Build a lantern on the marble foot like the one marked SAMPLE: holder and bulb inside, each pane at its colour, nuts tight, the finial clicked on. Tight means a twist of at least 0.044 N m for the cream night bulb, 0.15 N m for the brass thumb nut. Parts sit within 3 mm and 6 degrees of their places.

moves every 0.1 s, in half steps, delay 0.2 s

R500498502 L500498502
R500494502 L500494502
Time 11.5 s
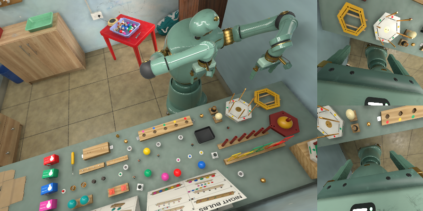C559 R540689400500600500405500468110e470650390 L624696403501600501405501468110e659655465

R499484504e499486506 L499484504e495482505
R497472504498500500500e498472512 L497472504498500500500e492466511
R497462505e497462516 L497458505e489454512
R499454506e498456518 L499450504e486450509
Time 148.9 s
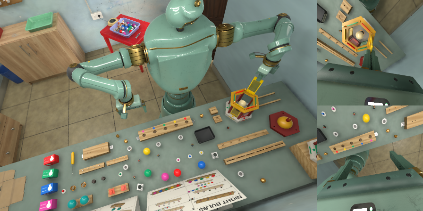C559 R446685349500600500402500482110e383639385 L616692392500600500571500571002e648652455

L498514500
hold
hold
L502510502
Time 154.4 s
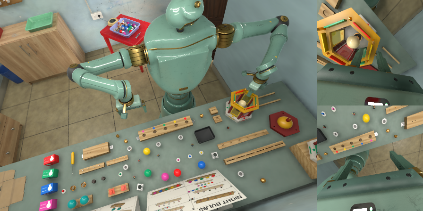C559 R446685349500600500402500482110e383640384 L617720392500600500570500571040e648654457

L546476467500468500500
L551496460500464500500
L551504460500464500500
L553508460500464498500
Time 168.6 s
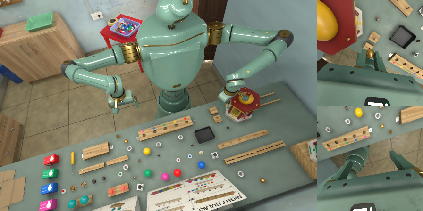C559 R435685356500600500402500482110e373639392 L576715373500600500420500440023e631641416

L583454493502464500500
L586460491500464500500
L584468491500464498500
L584476491500464498500
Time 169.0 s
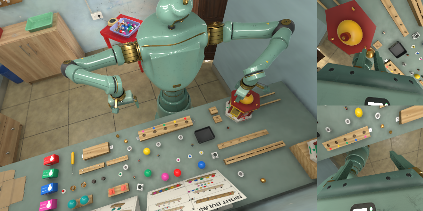C559 R435685356500600500402500482110e373640392 L591705372499600501436500424023e635640427

L583494493500464498500
L581514492500464500500
L571538494500470500500
L552554495500478498500
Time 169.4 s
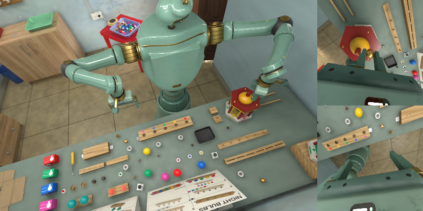C559 R435685356500600500402500482110e373639392 L611703370499600501461501408023e637642437

L527558497500488498500
L509552498498496500500
L502530500
L500508502
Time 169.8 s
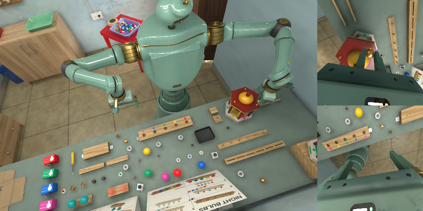C559 R435685356500600500402500482110e373639392 L619715369500600501471501404023e638646437

hold
hold
L500502500
L500506500
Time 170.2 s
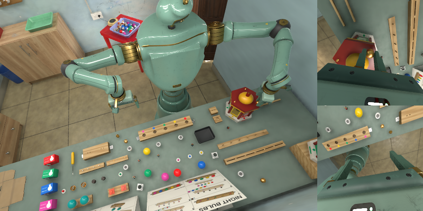C559 R435685356500600500402500482110e373639392 L618716369500600501471501404023e638647437

L500510500
L500512500
L500514502e499496494
L500514502
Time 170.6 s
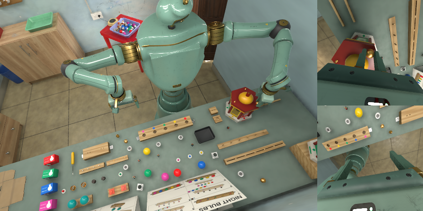C559 R435685356500600500402500482110e373639392 L619718369500600501471501404023e638647437

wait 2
L500502500
hold
L500502500500508500500
L500502500500546500500
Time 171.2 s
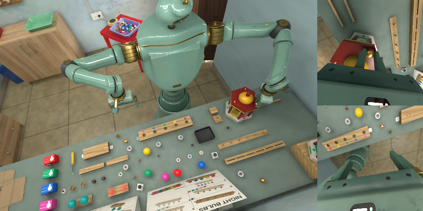C559 R435685356500600500402500482110e373639392 L618720369500600501471501404023e638646436

L500502500498586500500
L500502500498604500500
L500502500498606500500
L500502500500608502500
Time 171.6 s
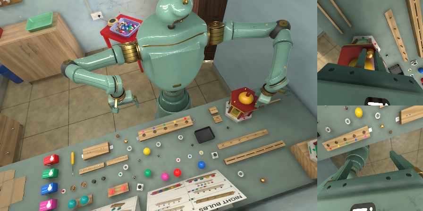C559 R435685356500600500402500482110e373639392 L618720369500600501433501426023e638648436

L500502500500608502500
L500502500498608500500e500502500
L500502500498608500500
L500502500498608500500
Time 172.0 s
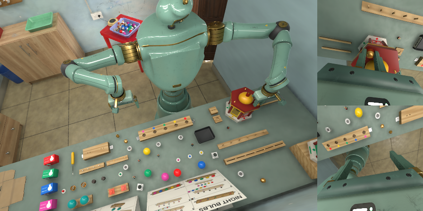C559 R435685356500600500402500482110e373639392 L618720369500600501400500498023e638649436

L500502500498608500500
L500502500500608500500
L500502500500608500500
L500502502498606500500e500502500
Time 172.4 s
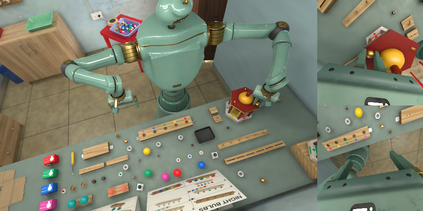C559 R435685356500600500402500482110e373639392 L618720369500600501431499572023e638650437

L500502502498608500500
L500502502498610502500
L500502502498608502500
L500502500498606500500
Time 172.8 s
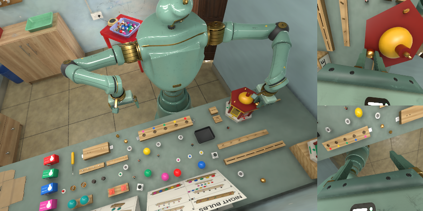C559 R435685356500600500402500482110e373639392 L618720369500600501505499600023e638651437

L500502500498608500500e500500500
L500502500498608500500
L502502502498608500500
L502502500498608500500
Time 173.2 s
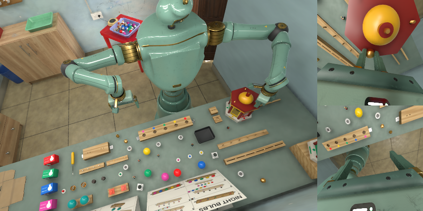C559 R435685356500600500402500482110e373639392 L618720369500600501569500572023e638651437

L502502500498608502500
L502502500500606502500
L502502500500600500500e500496498
L500502500500562500500
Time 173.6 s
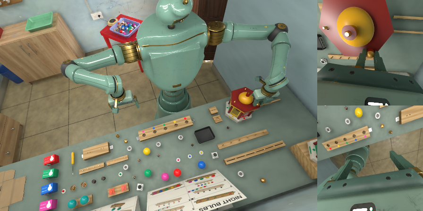C559 R435685356500600500402500482110e373639392 L618720369500600501599500488023e638653437

hold
hold
hold
L502502502500500500510
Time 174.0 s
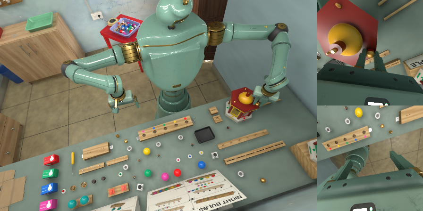C559 R435685356500600500402500482110e373640392 L618720369500600501588501452023e638652437

L502502502500500500509
L500500500
hold
L500498502500478500500
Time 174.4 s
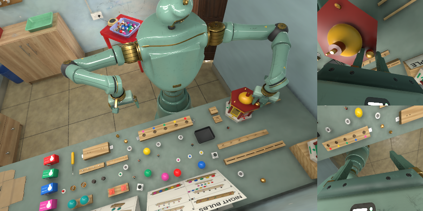C559 R435685356500600500402500482110e373640392 L619720369500600501588501452032e638652437

L500500502500436500500
L500500500500406500500
L500498500500400500500
L500498500500398500500
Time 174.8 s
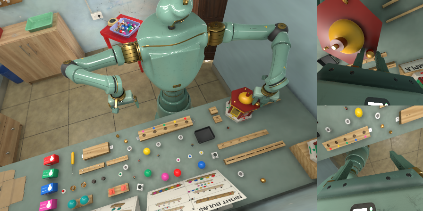C559 R435685356500600500402500482110e373640392 L618720369500600501598501482032e638652437

L500498500500398500500
L500498500500398500500
L500498502502398500500
L500500502502398500500e499492496
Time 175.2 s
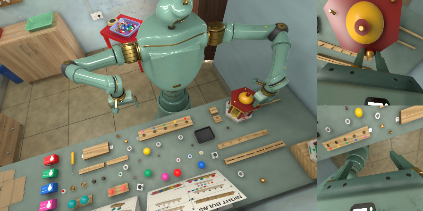C559 R435685356500600500402500482110e373640392 L618720369500600501583500556032e638652437

L498500500500400500500
L498498500500398500500
L500498500502398500500
L500498500502398500500
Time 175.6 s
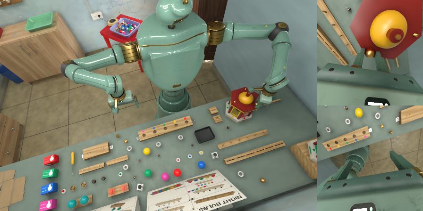C559 R435685356500600500402500482110e373639392 L618720369499600501519500598032e638651437

L500500502500398500500
L500500502500398500500e500490498
L500498500502398500500
L500496500502398500500
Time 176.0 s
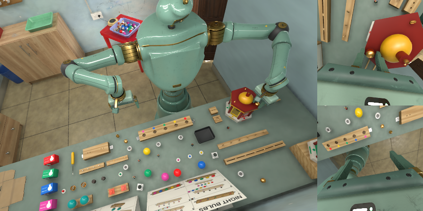C559 R435685356500600500402500482110e373639392 L618720369500600501444499583032e638649437

L500498502502398500500
L500500500500398500500
L500500500500398500500
L500498500500398500500
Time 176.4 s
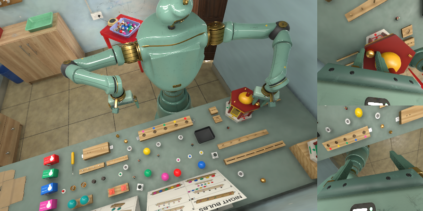C559 R435685356500600500402500482110e373640392 L618720369499600501402499519032e638649437

L500498500502398500500e500488498
L500498502502398500500
L498498500500400500500
L500500500500398500500
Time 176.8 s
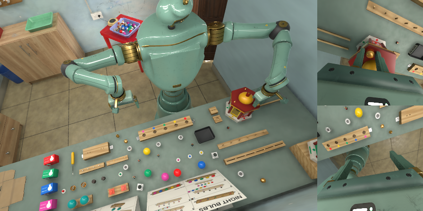C559 R435685356500600500402500482110e373640392 L618719369500600501417500444032e638647436

L500500502500398500500
L500498502500422500500
L500498500500464500500
hold
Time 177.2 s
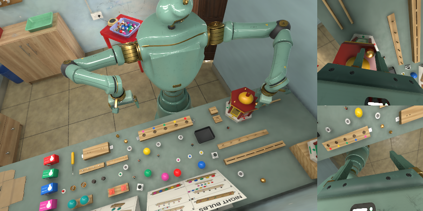C559 R435685356500600500402500482110e373640392 L618719369500600501478501402032e638647436

hold
L500500502
L500500502500500500468
hold
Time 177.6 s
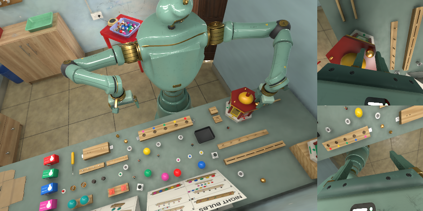C559 R435685356500600500402500482110e373640392 L618719369500600501487501401032e638647436

hold
hold
L500498500500524500500
L500498500500566500500
L500498500500594500500
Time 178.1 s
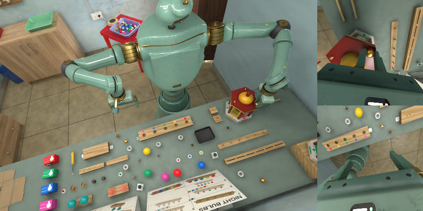C559 R435685356500600500402500482110e373640392 L618719369500600501487501401022e638647436

L500498500500602500500e500496498
L500498500498602500500
L500498500498602500500
L500498500500602500500
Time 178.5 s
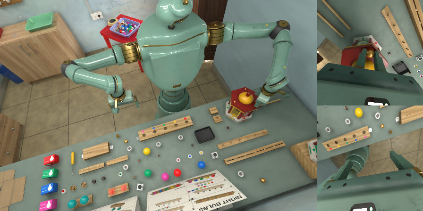C559 R435685356500600500402500482110e373640392 L618719369500600501424500435022e638647436

L500498500500602500500
L500498500498604500500
L500498500498604502500
L500498500500604500500
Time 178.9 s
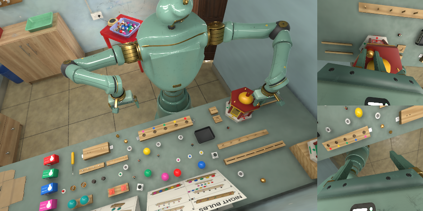C559 R435685356500600500402500482110e373640392 L618720369500600501400500507022e638649437

L500498500500602500500e500500500
L500498500498602500500
L500498500498602500500
L500498500498602500500
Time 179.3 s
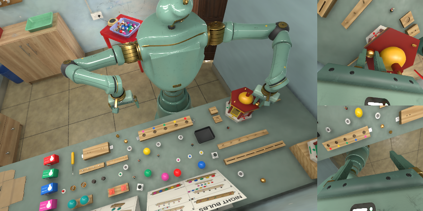C559 R435685356500600500402500482110e373639392 L618720369499600501435499576022e638650437

L500498500498604500500
L500498500498602500500e500500500
L500498500498602500500
L500498500498602502500
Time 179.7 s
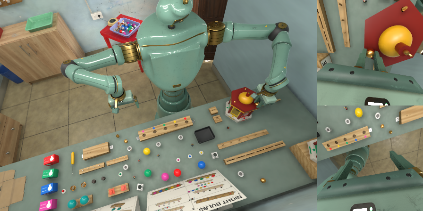C559 R435685356500600500402500482110e373639392 L618720369500600501508499600022e638651437

L500498500498602502500
L500498500498604502500
L500498500498602500500
L500498500498602502500e501500504
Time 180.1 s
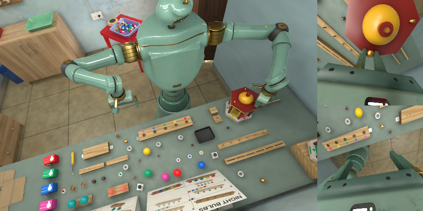C559 R435685356500600500402500482110e373639392 L618720369500600502570499572022e638651437

L500500500498604502500
L500500502498604500500
L500498502498602500500
L500498502500578500500
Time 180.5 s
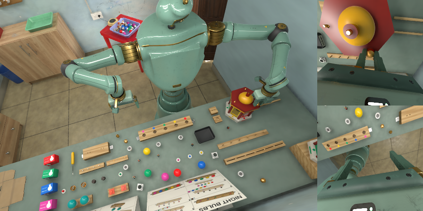C559 R435685356500600500402500482110e373639392 L618720369500600501600500491022e638652437

L500498500500538500500
hold
hold
L502498502500498500510
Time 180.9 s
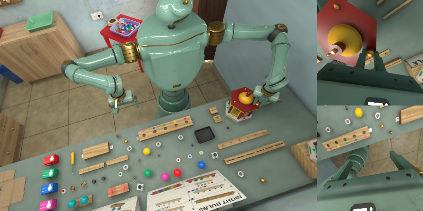C559 R435685356500600500402500482110e373639392 L618720369500600501585501447022e638653437

hold
hold
L500500500
L498500500500494500500
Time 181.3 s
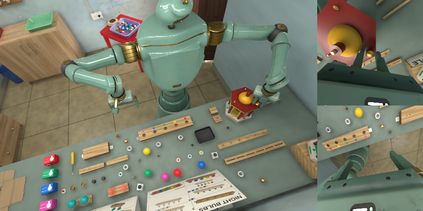C559 R435685356500600500402500482110e373639392 L618719369500600501585501448032e638653438

L498500500500458500500e500492498
L500500502500418500500
L500498500500400500500
L500500502502396500500
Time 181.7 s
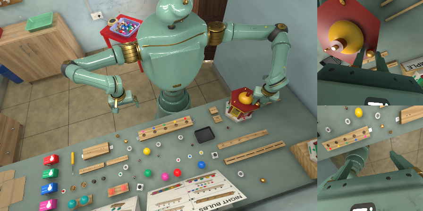C559 R435685356500600500402500482110e373639392 L618720369500600501595501468032e638652437

L500500502502396500500
L500498500500398500500
L500498500500398500500e500492500
L500500500500400500500
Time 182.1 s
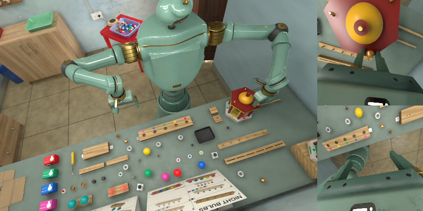C559 R435685356500600500402500482110e373640392 L618720369499600501584500554032e638652437

L500500500500398500500
L500500502502398500500
L500498502502398500500
L500498500502398500500
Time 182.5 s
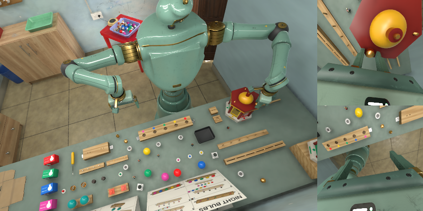C559 R435685356500600500402500482110e373639392 L618720369499600501521500598032e638651437

L500500500500398500500e500488498
L500500500500398500500
L500498500502398500500
L500498502502396500500
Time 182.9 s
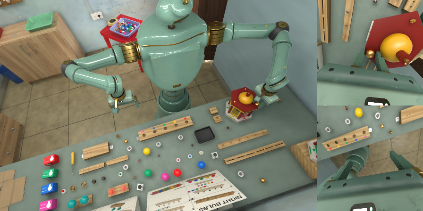C559 R435685356500600500402500482110e373639392 L618720369499600500446499584032e638649437

L500498502500398500500
L500500500500398500500
L500500500502396500500
L500500500502398500500
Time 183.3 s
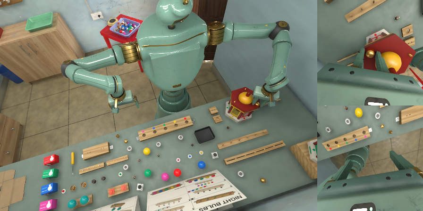C559 R435685356500600500402500482110e373639392 L618720369500600500402500521032e638649437

L498498502500398500500e500490498
L500498502500398500500
L500498500500398500500
L500500500502398500500
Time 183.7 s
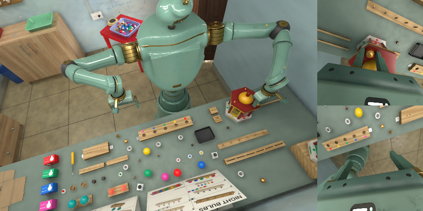C559 R435685356500600500402500482110e373640392 L618720369500600501416500445032e638647437

L500500500500398502500
L500500500500404500500
L500498502500442500500
L500498502500480500500
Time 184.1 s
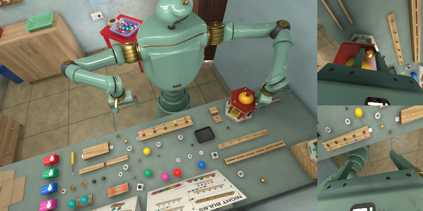C559 R435685356500600500402500482110e373640392 L618720369500600501477501403032e638647436

hold
L500500500500500500500
L500500500500500500468
hold
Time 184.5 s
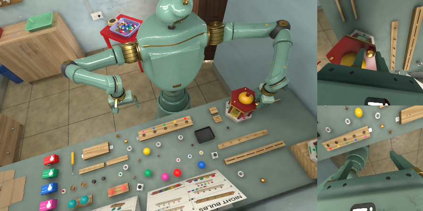C559 R435685356500600500402500482110e373640392 L618720369500600501486501401032e638647436

hold
hold
L500500500500508500500
L500500500500544500500
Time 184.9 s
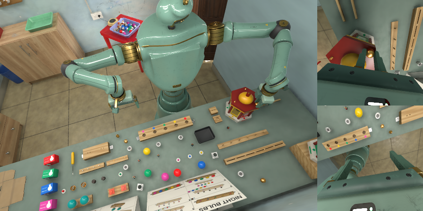C559 R435685356500600500402500482110e373640392 L618720369500600501487501401023e638647436

L500500500500582500500e500498500
L500500500498598500500
L500500500498602500500
L500500502498604500500
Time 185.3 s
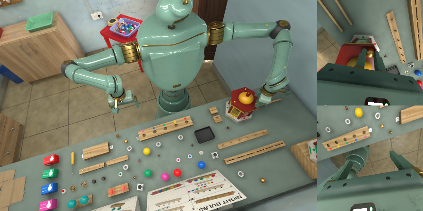C559 R435685356500600500402500482110e373639392 L618720369500600501439501421023e638647436

L500500502498602500500
L500500500500602500500
L500500500500602500500
L500500500500604500500e500496498
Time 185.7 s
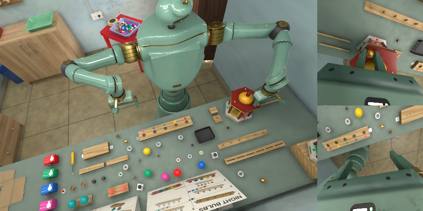C559 R435685356500600500402500482110e373639392 L618720369500600501401500488023e638649437

L500500502500604502500
L500500502500602502500
L500500502498602500500
L500500500498602500500
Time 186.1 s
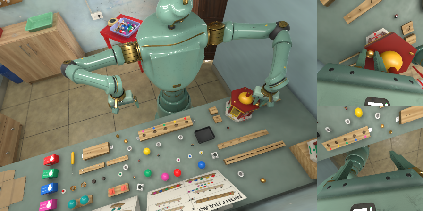C559 R435685356500600500402500482110e373639392 L618720369500600501422499562023e638649437

L500500500500602500500
L500500500500602500500
L500500500498602500500
L502500500498604500500e500498500
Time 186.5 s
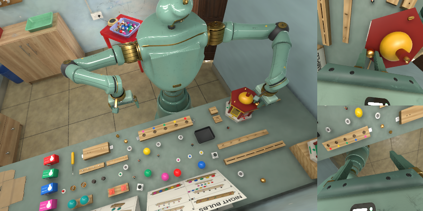C559 R435685356500600500402500482110e373639392 L618720369500600501488499599023e638651437

L502500500498602500500
L500500500498602500500
L500500500498604502500
L500500500498602502500
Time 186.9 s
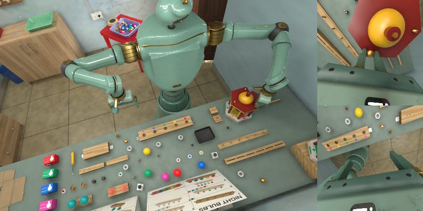C559 R435685356500600500402500482110e373639392 L618720369500600501562499578023e638651437

L500500500498604500500
L500500500498604500500
L500500500498602502500
L500500500498604502500e501498504
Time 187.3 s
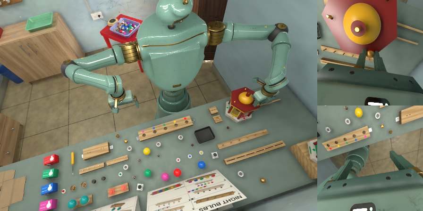C559 R435685356500600500402500482110e373639392 L618720369500600501599500511023e638652437

L500500500498596502500
L500498500500558500500
L500498500500518500500
hold
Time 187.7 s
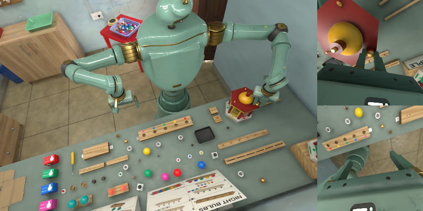C559 R435685356500600500402500482110e373639392 L618720369500600501587501451023e638652437

hold
L500498500500500500510
L500498500500500500509
L500500502
